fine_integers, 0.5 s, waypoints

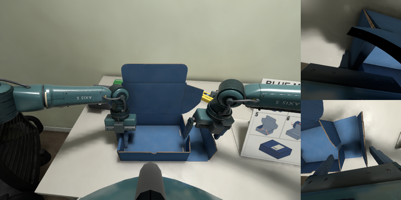R 388 -190 83, 0 12 -99, 1 -99 -12, 110. L 388 109 24, -37 0 -93, 0 -100 1, 14. Base. Head 0 44. Camera 109 -1 533, 72 0 -69, 0 -100 0
38833,-18997,8285,-30202,-194,-44,10998,38837,10909,2428,30791,-70,-5959,1351,0,0,0,5,7692

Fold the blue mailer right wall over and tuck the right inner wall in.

38934,-18018,1432,-30905,-200,-34,10997,38691,11194,1488,30652,76,-6812,1351,0,0,-1,3,7685
